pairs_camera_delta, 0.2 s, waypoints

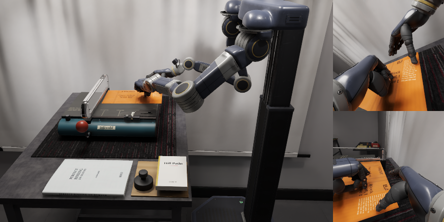R -77 -129 1601, -49 87 2, -80 -46 39, 96, tips 19 -11 123, 21 106 124, 4 106 125, -13 107 122, -28 104 102. L -116 -87 1543, -18 62 76, 36 77 -54, 0, tips 21 -45 80, 20 -42 122, 6 -44 75, -10 -40 66, -22 -39 60. Base. Camera 690, 0 -90 -43

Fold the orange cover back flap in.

R: position x=+2 y=+8 z=+4 rotation rx=+1.1 ry=-0.4 rz=+0.0 thumb thumb_x=-8 thumb_y=-7 thumb_z=-3 index index_x=+0 index_y=+0 index_z=+0 ring ring_x=+0 ring_y=+0 ring_z=+0 | L: position x=+0 y=+3 z=+1 rotation rx=-0.4 ry=+0.1 rz=-0.1 thumb thumb_x=+1 thumb_y=+0 thumb_z=+1 index index_x=+0 index_y=+7 index_z=-3 middle middle_x=+0 middle_y=+0 middle_z=+0 ring ring_x=+0 ring_y=+0 ring_z=+0 little little_x=+0 little_y=+0 little_z=+1 | base forward=+0 left=+0 turn_left=+0.0
